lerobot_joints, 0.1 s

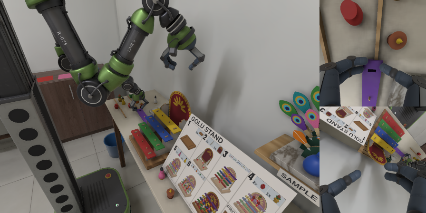R joints 28 9 138 2 -103 -152, 461 -370 471, 25 23 -94, -67 74 0, 46, tips 0 -32 129, 12 31 130, -12 31 130. L joints -16 -2 71 -20 -33 -154, 465 139 21, -2 6 -100, 100 -4 -2, 28, tips 0 23 129, 12 -18 129, -12 -26 131. Torso joints 817. Base. Camera 110 -859 666, 40 76 -51, 88 -47 -1
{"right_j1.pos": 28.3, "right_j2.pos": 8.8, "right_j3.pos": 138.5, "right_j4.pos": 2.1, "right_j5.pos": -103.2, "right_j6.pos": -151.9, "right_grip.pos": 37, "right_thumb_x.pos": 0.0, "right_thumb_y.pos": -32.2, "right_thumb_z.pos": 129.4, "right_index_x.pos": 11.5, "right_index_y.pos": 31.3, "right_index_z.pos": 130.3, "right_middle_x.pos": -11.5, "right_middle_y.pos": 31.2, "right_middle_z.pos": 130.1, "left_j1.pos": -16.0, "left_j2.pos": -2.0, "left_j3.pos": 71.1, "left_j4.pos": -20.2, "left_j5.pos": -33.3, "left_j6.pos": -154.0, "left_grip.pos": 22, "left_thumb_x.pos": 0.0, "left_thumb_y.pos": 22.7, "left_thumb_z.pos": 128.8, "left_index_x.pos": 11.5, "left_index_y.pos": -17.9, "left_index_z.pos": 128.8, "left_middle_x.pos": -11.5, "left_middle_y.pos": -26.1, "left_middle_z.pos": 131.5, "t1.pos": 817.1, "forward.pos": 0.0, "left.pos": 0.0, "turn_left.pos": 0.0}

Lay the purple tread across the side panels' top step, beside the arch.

{"right_j1.pos": 28.3, "right_j2.pos": 8.8, "right_j3.pos": 138.5, "right_j4.pos": 2.1, "right_j5.pos": -103.2, "right_j6.pos": -151.9, "right_grip.pos": 37, "right_thumb_x.pos": 0.0, "right_thumb_y.pos": -32.2, "right_thumb_z.pos": 129.5, "right_index_x.pos": 11.5, "right_index_y.pos": 31.4, "right_index_z.pos": 130.2, "right_middle_x.pos": -11.5, "right_middle_y.pos": 31.5, "right_middle_z.pos": 130.2, "left_j1.pos": -16.0, "left_j2.pos": -2.5, "left_j3.pos": 72.5, "left_j4.pos": -19.7, "left_j5.pos": -34.2, "left_j6.pos": -154.6, "left_grip.pos": 10, "left_thumb_x.pos": 0.0, "left_thumb_y.pos": 16.8, "left_thumb_z.pos": 126.5, "left_index_x.pos": 11.5, "left_index_y.pos": -18.1, "left_index_z.pos": 129.0, "left_middle_x.pos": -11.5, "left_middle_y.pos": -16.2, "left_middle_z.pos": 127.5, "t1.pos": 817.2, "forward.pos": 0.0, "left.pos": -0.1, "turn_left.pos": 0.0}
